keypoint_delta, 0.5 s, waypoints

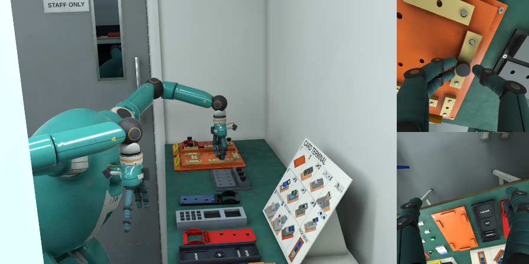R -190 549 1246, 0 100 1, 17 -1 99, 126, tips 0 -75 146, 12 74 147, -12 74 147. L 78 662 2129, 1 100 0, 33 0 -94, 25, tips 0 23 145, 12 -17 146, -12 -20 146. Base. Camera 720, -1 25 97, 100 4 0

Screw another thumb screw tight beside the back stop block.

L500491500503500495499500505t500501501i500494500m500497500 B500500500
